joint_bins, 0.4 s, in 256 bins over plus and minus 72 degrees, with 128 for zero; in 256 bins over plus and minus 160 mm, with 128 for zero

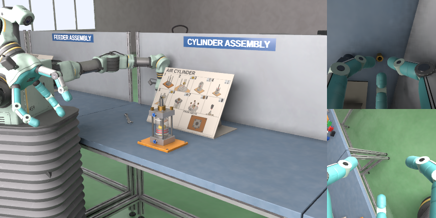R joints 151 83 -112 116 -130 109 5, 445 -479 308, 65 -11 -75, -74 13 -66, 86, tips 0 -51 147, 45 25 147, -45 25 147. L joints 100 68 -109 45 -114 99 42, 458 703 46, 4 8 -100, -11 99 7, 23, tips 0 20 146, 17 -10 146, -17 -9 146. Torso joints 251. Base. Camera 860 -1203 504, -20 95 -24, 98 21 -2

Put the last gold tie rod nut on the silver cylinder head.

128 128 128 128 128 128 128 155 128 128 128 128 128 128 128 128 128 121 128 130 128 132 122 132 42 128 128 128 128 128 128 128 128 128 128 128 128 128
